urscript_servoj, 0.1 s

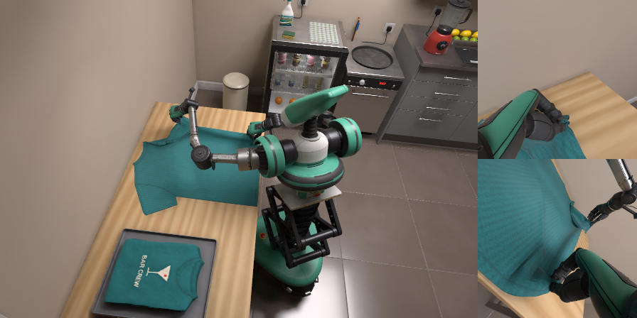R joints 78 16 -76 121 36 -82 19, 417 119 59, 36 -13 -93, 35 94 0, 1, tips 15 36 125, 21 51 126, 4 52 126, -12 47 122, -28 49 110. L joints 74 65 -47 82 45 -72 82, 666 490 109, 34 -19 -92, -48 -88 0, 0, tips 14 -38 125, 21 -52 126, 4 -52 126, -12 -47 122, -28 -49 110. Torso joints 151. Base. Camera -767 721 1364, 61 -27 -75, -35 -94 5
servoj([1.3689, 0.2827, -1.3343, 2.1041, 0.6362, -1.4235, 0.3275]) # right
rq_move(252) # right
set_thumb([0.015, 0.036, 0.125]) # right
set_index([0.021, 0.051, 0.126]) # right
set_middle([0.004, 0.052, 0.126]) # right
set_ring([-0.012, 0.047, 0.122]) # right
set_little([-0.028, 0.049, 0.110]) # right
servoj([1.2858, 1.1270, -0.8237, 1.4322, 0.7863, -1.2536, 1.4254]) # left
rq_move(255) # left
set_thumb([0.014, -0.038, 0.125]) # left
set_index([0.021, -0.052, 0.126]) # left
set_middle([0.004, -0.052, 0.126]) # left
set_ring([-0.012, -0.047, 0.122]) # left
set_little([-0.028, -0.049, 0.110]) # left
set_torso([0.151])
set_base([0.000, 0.000, 0.0000])

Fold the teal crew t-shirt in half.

servoj([1.3546, 0.3027, -1.3286, 2.0919, 0.6459, -1.3905, 0.3126]) # right
rq_move(255) # right
set_thumb([0.020, 0.074, 0.105]) # right
set_index([0.019, 0.029, 0.115]) # right
set_middle([0.005, 0.040, 0.120]) # right
servoj([1.3267, 1.0391, -0.8650, 1.3320, 0.7543, -1.2412, 1.3666]) # left
rq_move(254) # left
set_thumb([0.020, -0.078, 0.104]) # left
set_index([0.019, -0.029, 0.115]) # left
set_middle([0.005, -0.041, 0.120]) # left
set_ring([-0.012, -0.048, 0.122]) # left
set_little([-0.028, -0.050, 0.110]) # left
set_base([0.000, 0.000, -0.0001])
